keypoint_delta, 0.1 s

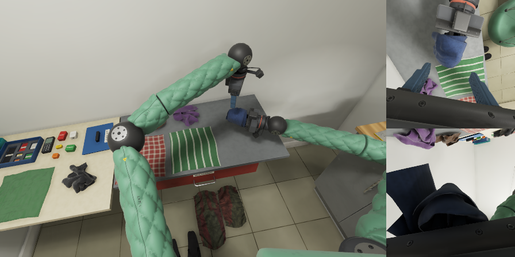R 139 699 677, -94 -4 33, -34 6 -94, 8. L 144 594 676, 0 100 -1, -34 -1 -94, 75. Base. Camera 1645, -6 75 65, 100 7 0

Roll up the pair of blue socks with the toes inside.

R500500500499500496502500504 L497515502499501495503500504 B500500500
